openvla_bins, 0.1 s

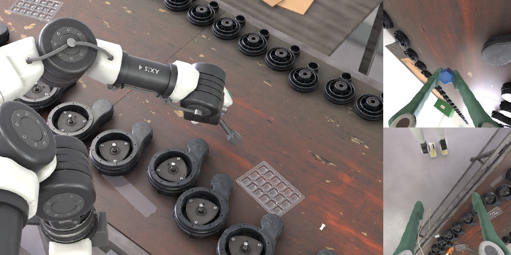R -155 216 904, -3 64 77, -12 -76 63, 124. L 53 -56 1551, 11 -4 99, -87 48 12, 23. Camera 1241, 3 -64 -77

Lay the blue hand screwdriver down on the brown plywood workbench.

128 128 128 128 128 128 255 131 133 132 119 132 129 0
